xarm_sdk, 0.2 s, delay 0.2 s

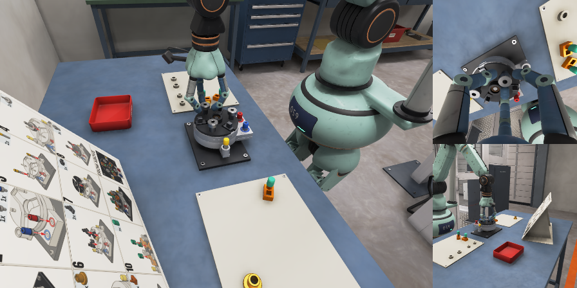R 424 31 107, 0 0 -100, -86 -52 0, 32, tips 0 -24 147, 20 12 146, -21 12 147. Base. Camera 565 538 453, -25 -69 -68, -95 30 4
arm.set_servo_cartesian([423.5, 31.1, 107.3, 180.0, 0.1, -58.9])
arm.set_gripper_position(193)
arm.move_thumb(0.0, -24.0, 146.7)
arm.move_index(20.5, 12.0, 146.5)
arm.move_middle(-21.3, 12.4, 146.7)
base.move(0.0, 0.0, 0.0)

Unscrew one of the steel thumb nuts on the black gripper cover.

arm.set_servo_cartesian([423.5, 31.0, 107.5, 180.0, 0.1, -57.6])
arm.set_gripper_position(108)
arm.move_thumb(0.0, -15.6, 146.7)
arm.move_index(14.2, 7.8, 146.6)
arm.move_middle(-14.0, 8.7, 146.8)
